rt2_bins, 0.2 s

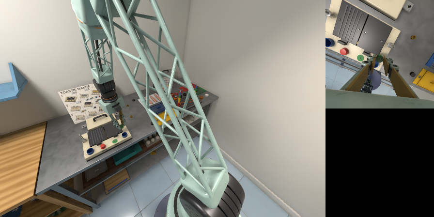R 677 107 126, 1 -1 -100, 31 -95 2, 28. Base. Camera 49 161 743, 63 -44 -64, -57 -82 0

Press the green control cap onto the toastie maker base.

0 107 160 126 127 128 122 227 128 128 128
